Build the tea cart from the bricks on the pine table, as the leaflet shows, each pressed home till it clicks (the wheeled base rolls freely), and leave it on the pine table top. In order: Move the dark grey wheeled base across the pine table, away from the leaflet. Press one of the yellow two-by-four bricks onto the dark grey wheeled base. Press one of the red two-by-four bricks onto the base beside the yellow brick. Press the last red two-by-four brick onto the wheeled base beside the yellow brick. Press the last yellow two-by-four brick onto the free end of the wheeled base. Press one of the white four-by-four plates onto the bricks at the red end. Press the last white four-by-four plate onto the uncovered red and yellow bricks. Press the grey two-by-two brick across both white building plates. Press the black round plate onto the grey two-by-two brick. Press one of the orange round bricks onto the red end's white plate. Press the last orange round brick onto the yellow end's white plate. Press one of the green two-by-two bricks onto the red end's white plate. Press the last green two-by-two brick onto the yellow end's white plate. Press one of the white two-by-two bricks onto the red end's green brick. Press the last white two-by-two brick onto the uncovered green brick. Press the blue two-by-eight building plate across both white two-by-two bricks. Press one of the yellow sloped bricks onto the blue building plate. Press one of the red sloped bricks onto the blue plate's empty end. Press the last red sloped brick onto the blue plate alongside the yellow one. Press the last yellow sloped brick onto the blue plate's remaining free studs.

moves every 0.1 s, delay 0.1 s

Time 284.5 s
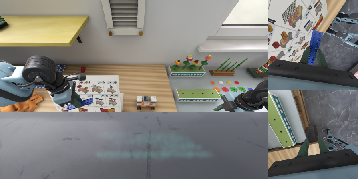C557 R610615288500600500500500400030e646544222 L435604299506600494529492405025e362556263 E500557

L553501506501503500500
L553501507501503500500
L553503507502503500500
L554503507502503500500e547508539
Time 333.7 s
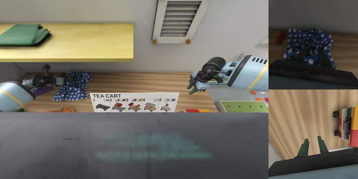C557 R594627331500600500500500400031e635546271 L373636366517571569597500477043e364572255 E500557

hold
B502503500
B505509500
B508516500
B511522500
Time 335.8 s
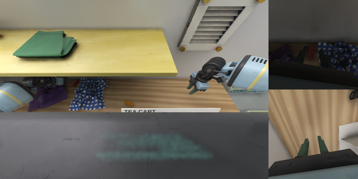C557 R594627331500600500500500400031e634546271 L373636366517571569597500477043e364572255 E500557

hold
hold
hold
L499513500
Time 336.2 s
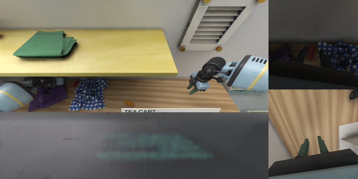C557 R594627331500600500500500400031e635546271 L373636366517571569597500477043e364572255 E500557

L499526501
L500531501
L499526501
L499522500
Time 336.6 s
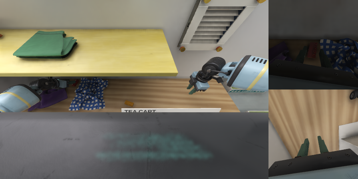C557 R594627331500600500500500400031e635546271 L373646367517571569597500476043e367577257 E500557

L500518499
L500513500
L500509500
L500505500
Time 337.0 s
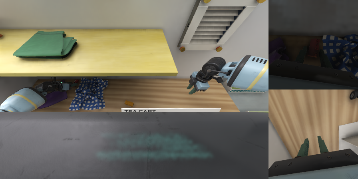C557 R594627331500600500500500400031e635546271 L373653367517570569597500476043e370581258 E500557

hold
hold
hold
L499502500
hold
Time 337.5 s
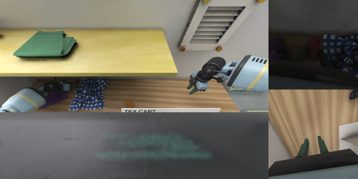C557 R594627331500600500500500400031e635546271 L373654367517570569597500477043e371582259 E500557

hold
hold
L500502500499499500469
hold
L500502500500500501500
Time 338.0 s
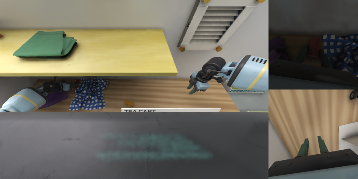C557 R594627331500600500500500400031e634546271 L373654367517570569597499477037e371582259 E500557

hold
L500496500
L500486500
L505470500500501500500
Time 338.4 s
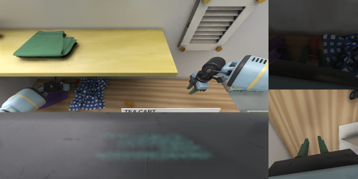C557 R594627331500600500500500400031e635546271 L373653366516571569597500477031e370582258 E500557

L514457498500504500500
L530458494500507500500
L549472491500511499500
L563488488499513499500
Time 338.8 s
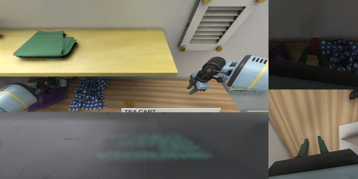C557 R594627331500600500500500400031e635546271 L379638366519571568596501472031e365573255 E500557

L566497488500514500500
L567500488500514500500
L567502487500514499500
L566501487500514500500
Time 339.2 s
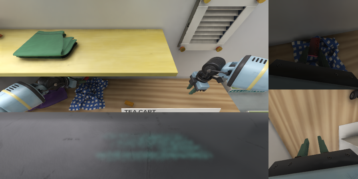C557 R594627331500600500500500400031e635546271 L407635360532571563589500454031e365574255 E500557

L566502487500514500500
L566501487500514500500e514514516
L566501487499514500500e517514518
L565502488500513500500e520517518
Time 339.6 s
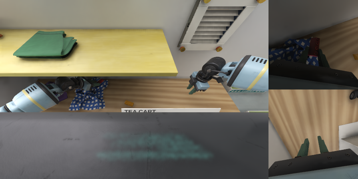C557 R594627331500600500500500400031e635546271 L435635354545571555577501436031e370580260 E500557

L565504487500513499500e524519519
L566508486500514499500e527520520
L565508487500514500500e531519521
L565511487500513500500e534518521
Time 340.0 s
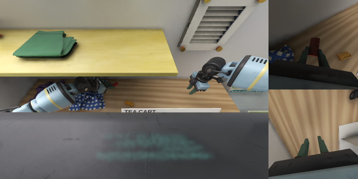C557 R594627331500600500500500400031e635546271 L463637348555571545563500422031e380588268 E500557

L565511486500513500500
L564511486500513500500
L565511486500514500500
L564511487500514500500
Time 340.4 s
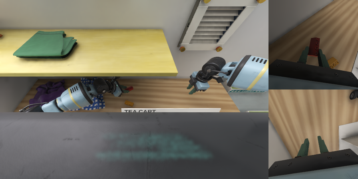C557 R594627331500600500500500400031e635546271 L492642343563571533546500411031e396595277 E500557

L564510486500513500500
L563510486500513500500
L561511487500513500500
L552510489500512500500
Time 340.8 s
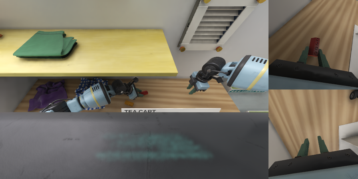C557 R594627331500600500500500400031e635546271 L519646336568571520527500404031e416600285 E500557

L536507492500510500500
L519506495500507500500
L507507498
L501508500
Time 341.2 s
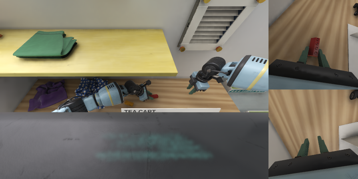C557 R594627331500600500500500400031e634546271 L536650333570571509512500401031e431599288 E500557

L500508500
L499506500
hold
hold
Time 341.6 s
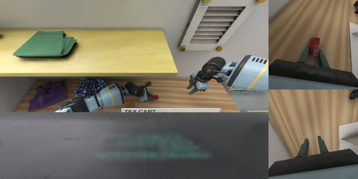C557 R594627331500600500500500400031e635546271 L536653333570571509512500401031e433600288 E500557

hold
L500501500
L500502500
hold
hold
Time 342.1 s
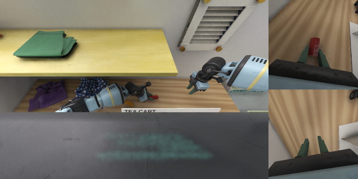C557 R594627331500600500500500400031e635546271 L536653333570571509512500401031e433600288 E500557

R500500500500500500531 L500502500500500500513
hold
hold
hold
hold
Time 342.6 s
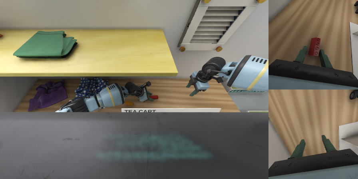C557 R594627331500600500500500400062e635546271 L536653333571570509512500401043e433600288 E500557

hold
R496501500500494500500 L500498498
R488504500500483500500 L500491498
R475508500500472500500 L491483497500499502500
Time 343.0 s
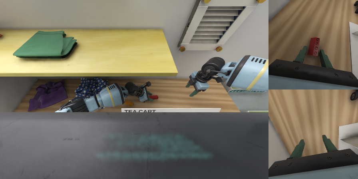C557 R593628331500600500506500400062e634546272 L536652332570571509512500401044e432600288 E500557

R460513501500463500500 L476478494499495504500
R449518500500458500500 L462482490498488508500
R445519500500456500500e472508533 L453490488496479514500e469503489
R444519499500457500500e468508533 L448496488493472519500
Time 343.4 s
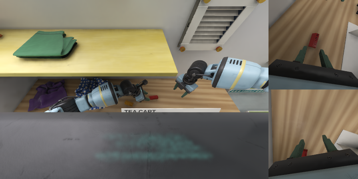C557 R575634331500600500558500419062e628549280 L524645329562577515524500403044e422599287 E500557

R445518501500457500500e465510532 L447498487491470520500
R446519500500457501500e462511529 L447499486489469519500
R447519500500457501500 L446501484486469517500
R455515501501460500500 L446500483484469516500
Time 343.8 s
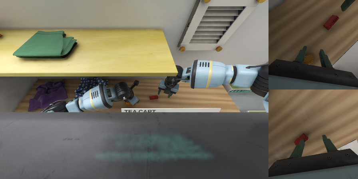C557 R551642332500600500595500470062e613553294 L501644324529593524564500423044e414600283 E500557

R469511499500467500500 L449501481482470515500
R483506500500478500500 L457499484483472512500
R494502500500490500500 L471499487485477509500e496497503
L484500491489484505500e497494507
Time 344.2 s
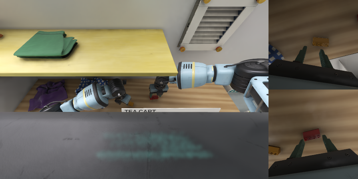C557 R539646332500600500599500512062e601556301 L482644317504600507590500456044e410600281 E500557

L493500497494492503500e499495505
L498500500498498501500e500498502
hold
hold
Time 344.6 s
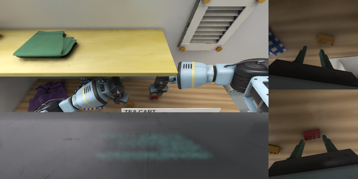C557 R539646332500600500599500512062e601556301 L479643315500600500594500466044e409598283 E500557

hold
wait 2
R498504502
R497508503
R498507502
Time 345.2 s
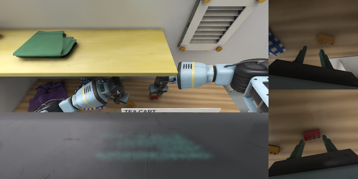C557 R539646332500600500599500512062e601557301 L479643315500600500594500466044e409598283 E500557

R499505501501500501500
R500505500
R500506500
R500504500
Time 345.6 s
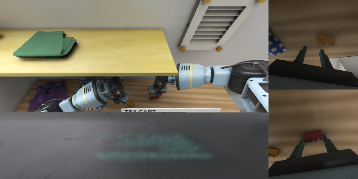C557 R539649333500600500599500512062e600558301 L479643315500600500594500466044e409598283 E500557

hold
hold
R500501500500500500480
hold
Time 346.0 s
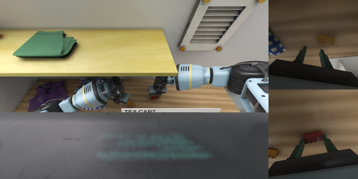C557 R539650333500600501599500512062e600559301 L479643315500600500594500466044e409598283 E500557

hold
hold
R501496500
R504487499
R517478499500506500500
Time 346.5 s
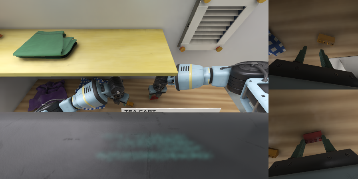C557 R539649332500600501599500512056e600559301 L479644315500600500594500466044e409598283 E500557

R537474496500515500500
R554475494499527500500e544480474
R563479493499539500500e547483467
R566483492499546500500e545487461
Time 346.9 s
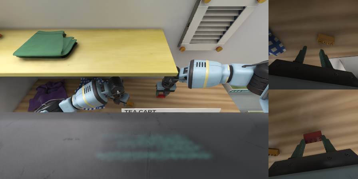C557 R553639331500600501600500490056e613552295 L479643315500600500594500466044e409598283 E500557

R566486492499548500500
R566484493500548499500
R567486491500548499500
R564484486500548500500
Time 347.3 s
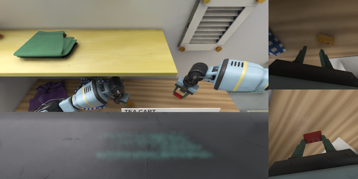C557 R581633328500600500570500428056e631547277 L479644316500600500594500466044e409598283 E500557

R560484476500548500500
R553484464500547500500
R546484454499547500500
R541484448499548500500
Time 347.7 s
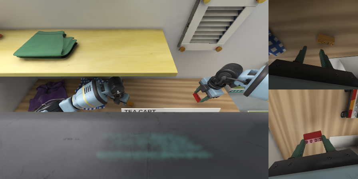C557 R607626318500600501506501400056e643545254 L479644316500600500594500466044e409598283 E500557

R538485446499548499500
R538485445499549499500e503500428
R537485445500548500500e495502426
R536487445500548500500e489503430
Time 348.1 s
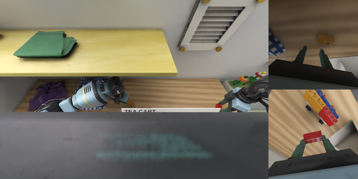C557 R624619294500600500439500421056e647543224 L479644316500600500594500466044e409598283 E500557

R537490447499548500500e484503436
R531498457499544500500
R521508473499537500500
R512508488500525500500
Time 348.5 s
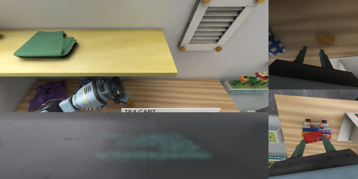C557 R639615273500600500402500479056e640544197 L479644315500600500594500466044e409598283 E500557

R505506496500511500500
hold
hold
hold
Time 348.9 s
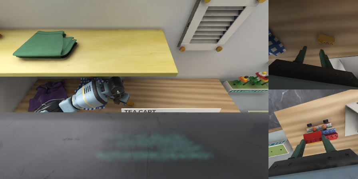C557 R642617269500600500400500501056e639544194 L479643315500600500594500466044e409598283 E500557

R500500501500500500500
hold
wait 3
R500503499
R499506498500500499500
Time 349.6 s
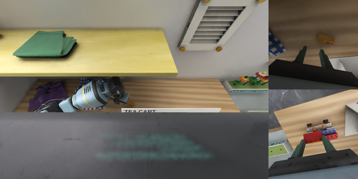C557 R642617269500600500400500501056e639544194 L479643315500600500594500466044e409598283 E500557

R499510498e500503501
R500513499e501503503
R501511501e502501505
R500507501e501501503
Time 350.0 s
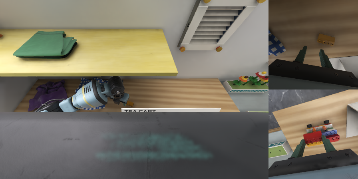C557 R642621269501600500400501501056e640545195 L479644316500600500594500466044e409598283 E500557

R500505501
R500505500
R500504500
R500506500
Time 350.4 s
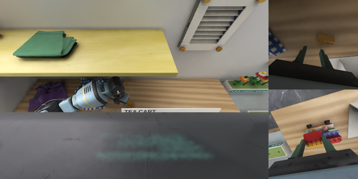C557 R642624269501600500400501501056e640545196 L479643315500600500594500466044e409598283 E500557

R500508500
R500509500
hold
R501507500
